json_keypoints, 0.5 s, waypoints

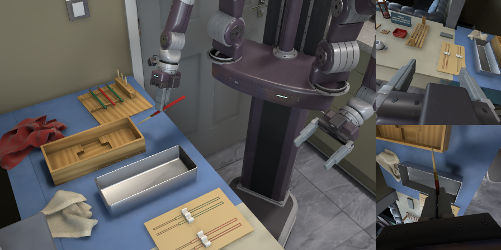R 358 -274 223, 40 1 -92, -90 18 -39, 8. L 382 231 276, 79 -39 -47, -44 -90 2, 94. Base. Camera 1156 295 971, -66 -38 -65, -50 86 0
{"right": {"points": [310.2, -275.5, 333.0, 370.5, -276.7, 228.4, 345.5, -271.6, 217.6]}, "left": {"points": [287.4, 278.3, 332.7, 357.3, 179.7, 277.5, 407.2, 282.2, 275.4]}, "base": [0.0, 0.0, 0.000]}

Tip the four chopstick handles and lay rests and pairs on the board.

{"right": {"points": [381.0, -168.9, 323.8, 432.0, -173.6, 214.8, 414.6, -181.4, 208.8]}, "left": {"points": [288.2, 278.7, 332.1, 358.0, 180.1, 277.0, 408.0, 282.5, 275.0]}}
